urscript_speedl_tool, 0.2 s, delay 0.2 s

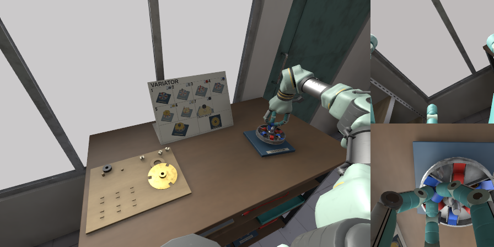R 417 447 626, 7 98 18, -30 19 -93, 8, tips 0 -7 145, 14 7 146, -13 7 146. L -525 134 43, -31 7 95, 95 5 31, 142, tips 0 82 147, 71 -41 147, -71 -41 147. Base. Head -30 36. Camera 547, 0 59 81, 100 0 0

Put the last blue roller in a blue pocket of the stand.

speedl(in_tool([-0.001, 0.007, 0.029, 0.00, 0.00, 0.00]), a=5) # right
rq_move(255) # right
set_thumb([0.000, 0.000, 0.000]) # right
set_index([0.000, 0.000, 0.000]) # right
set_middle([0.000, 0.000, 0.000]) # right
speedl(in_tool([0.000, 0.000, 0.000, 0.00, 0.00, 0.00]), a=5) # left
rq_move(0) # left
set_thumb([0.000, 0.000, 0.000]) # left
set_index([0.000, 0.000, 0.000]) # left
set_middle([0.000, 0.000, 0.000]) # left
set_base([0.000, 0.000, 0.00])
set_head([0.00, 0.00])
